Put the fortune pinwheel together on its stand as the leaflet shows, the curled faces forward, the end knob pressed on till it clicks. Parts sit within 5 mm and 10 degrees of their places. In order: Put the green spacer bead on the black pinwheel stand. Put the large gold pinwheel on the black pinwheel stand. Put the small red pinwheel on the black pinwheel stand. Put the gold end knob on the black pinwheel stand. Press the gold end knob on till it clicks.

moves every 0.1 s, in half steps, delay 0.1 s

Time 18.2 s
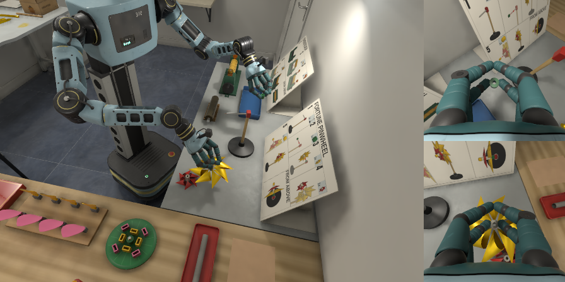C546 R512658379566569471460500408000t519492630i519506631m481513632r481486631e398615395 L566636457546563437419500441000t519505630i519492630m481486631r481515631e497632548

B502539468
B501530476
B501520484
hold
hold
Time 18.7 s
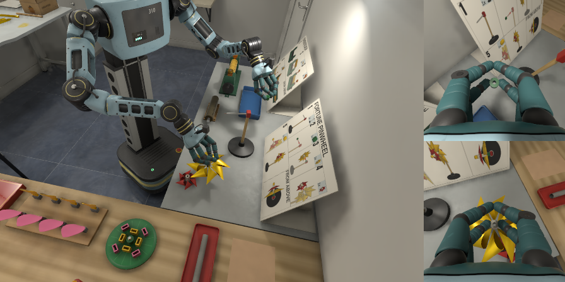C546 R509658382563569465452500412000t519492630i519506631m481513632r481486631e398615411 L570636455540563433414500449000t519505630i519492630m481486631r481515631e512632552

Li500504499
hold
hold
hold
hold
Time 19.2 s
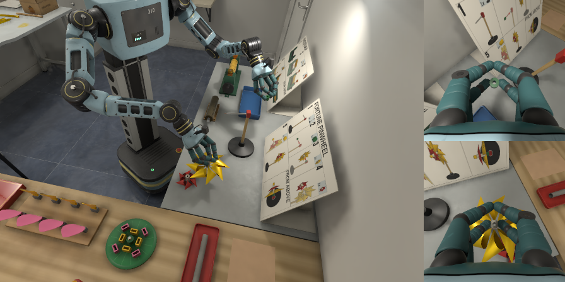C546 R509658382564569465452500412000t519492630i519506631m481513632r481486631e398615411 L570636455540563433414500449000t519505630i519492631m481486631r481515631e513632552

hold
R492490498503502499500 L491496499502502497500
R484478495505506499500 L483494497506506494500
R474456489512512495500 L470490492512510488500
R462436485517518494500 L456486488519516483500
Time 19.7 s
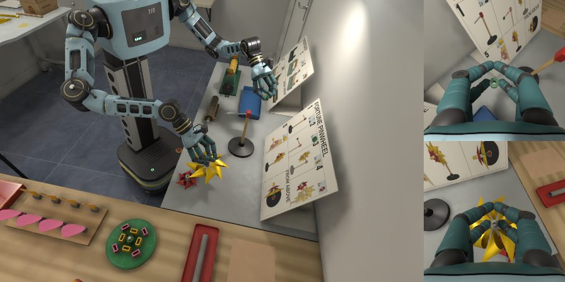C546 R508656381563569465451502413000t519492630i519506631m481513632r481486631e397615411 L568636454540563434413502450000t519505630i519492631m481486631r481515631e513632552

R454424480520522493500 L441482482525522478500
R452420479522522494500 L429480479530526473500
R459432483519518495500 L425478477532528470500
R469448486515514495500 L421478477532530470500
R481470493508508498500 L422480475533530471500i500503498e521466475
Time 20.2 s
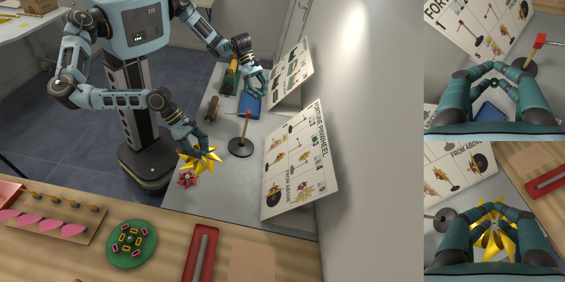C546 R500643377562571466440515421000t519492630i519506631m481513632r481486631e391610408 L557633450541568439409525466000t519505630i519492631m481486631r481515631e515629550

L420484474533532471500e529454475
R496492500 L421488477533532471500e531448474
L421492477533532471500e524454468
L421494477534532474500e521452461
L421496477534532474500e515454455
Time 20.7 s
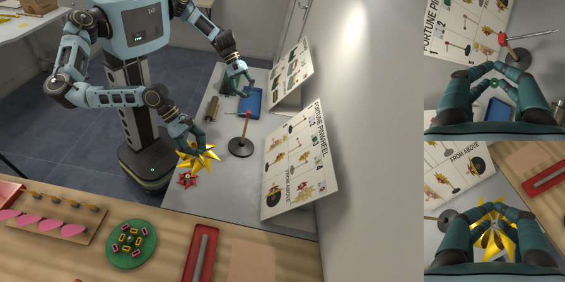C546 R498640376561572467438517423000t519492630i519506631m481513632r481486631e389609407 L541630445544572446413548493000t519505630i519492630m481486631r481515631e519622546

L419496476534534474500e511452451
L421496477534534474500e509446450
L419496476534534474500e503444444
L422496475534532474500e501436440
L423500473534532474500e494438436
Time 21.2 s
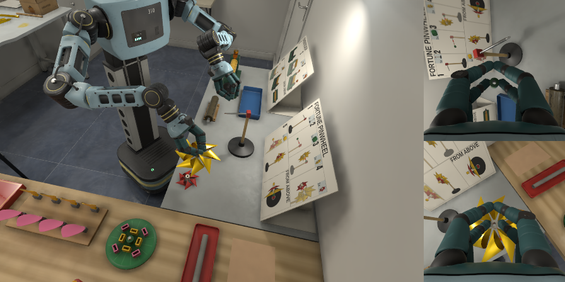C546 R498640376561572467438517423000t519492630i519506631m481513632r481486631e389609407 L526630440546576454425561525000t519505630i519492630m481486631r481515631e522612536

L427504471532532473500e489436436
L431514467532532473500e479448434
L437522461532534470500e472450433
L442534457532534470500e465454433
L449540453530534469500e456468432
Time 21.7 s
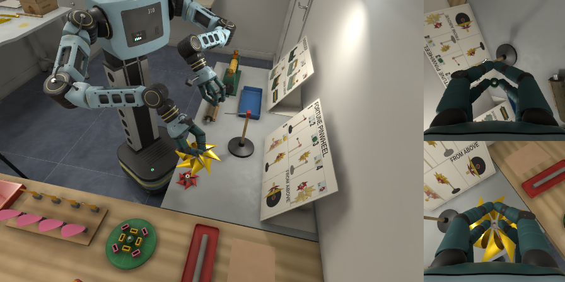C546 R498640376561572467438517423000t519492630i519506631m481513632r481486631e389609407 L511633432553575461449565556000t519505630i519492630m481486631r481515631e518599521

L457540454529532471500
L471536459529532471500
L488528470529534471500
L504520481527534470500
L517510491526532471500
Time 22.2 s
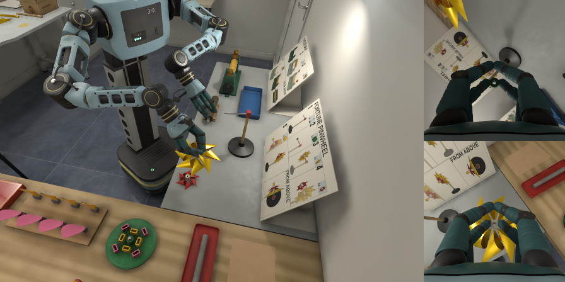C546 R498640376561572467438517423000t519492630i519506631m481513632r481486631e389609407 L506640424559572464473560576000t519505630i519492630m481486631r481515631e511596512

L526504499522528474500
L524500503518522481500
L520498502513514487500
L512498503507508492500
hold
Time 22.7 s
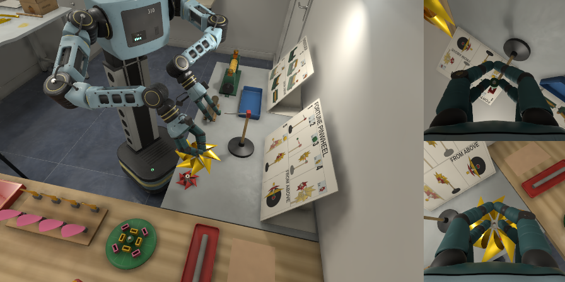C546 R498640376561572467438517423000t519492630i519506631m481513632r481486631e389609407 L510641423563568463495551586000t519505630i519492630m481486631r481515631e511593511

L502498504501502498500
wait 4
R500498504
hold
hold
hold
R501498503
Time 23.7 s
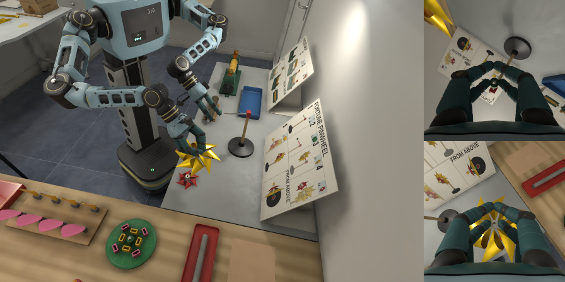C546 R498640376561572467438517423000t519492630i519506631m481513632r481486631e389609407 L511640424564568463497550586000t519505630i519492630m481486631r481515631e511593511

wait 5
L503500502
L506500501500498500500
L510500499
L512500500500496500500
L513498501
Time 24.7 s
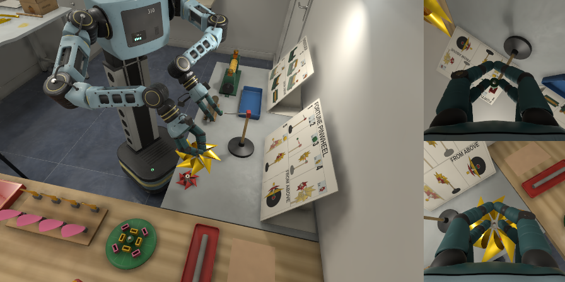C546 R498640376561572467438517423000t519492630i519506631m481513632r481486631e389609407 L512641423564568464496550586000t519505630i519492630m481486631r481515631e511593511

L515498502
L515498502
L516498505
L516498505
L514498504
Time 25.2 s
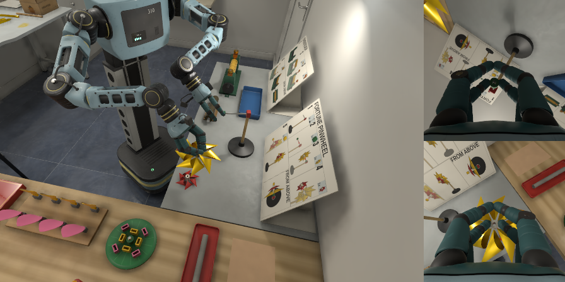C546 R498640376561572467438517423000t519492630i519506631m481513632r481486631e389609407 L515641423564568465495550586000t519505630i519492630m481486631r481515631e511593512

L512498503
hold
L505500503
hold
hold
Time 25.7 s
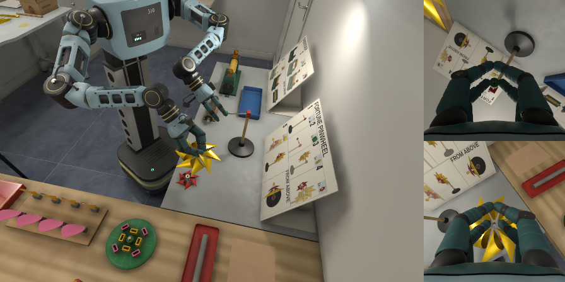C546 R498640376561572467438517423000t519492630i519506631m481513632r481486631e389609407 L517641423565568465495550586000t519505630i519492630m481486631r481515631e512592512

hold
L505498503
L514498504
L527498505
L541498506
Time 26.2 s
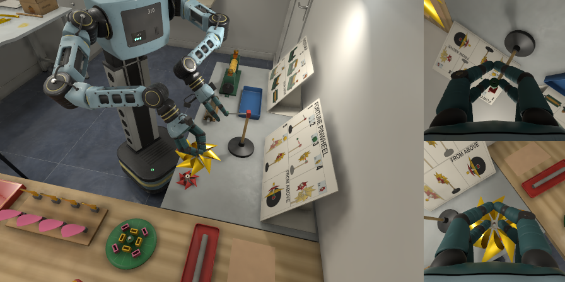C546 R498640376561572467438517423000t519492630i519506631m481513632r481486631e389609407 L518641423565568465495550586000t519505630i519492630m481486631r481515631e512592513

L550498506
L557498506
L557498506
L555498505
L548498505
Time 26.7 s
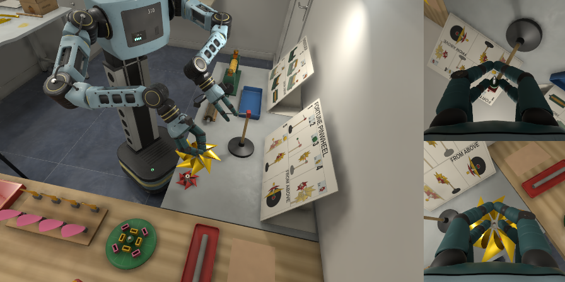C546 R498640376561572467438517423000t519492630i519506631m481513632r481486631e389609407 L529641424564568465495550586000t519505630i519492630m481486631r481515631e515592516

L539498505
L529498506
L519498504
hold
hold
